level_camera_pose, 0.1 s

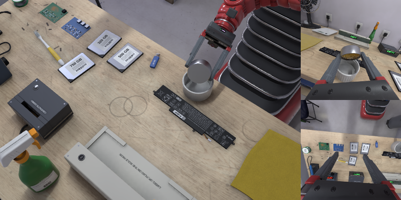R -197 596 807, 0 100 0, 75 0 -66, 80. L 89 773 563, -50 21 -84, -84 -33 42, 62. Camera 862, -5 85 52, 100 6 0
R451649452500600500575500434080 L522693391450521416416467542062

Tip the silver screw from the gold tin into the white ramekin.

L522693391450521416416467542046
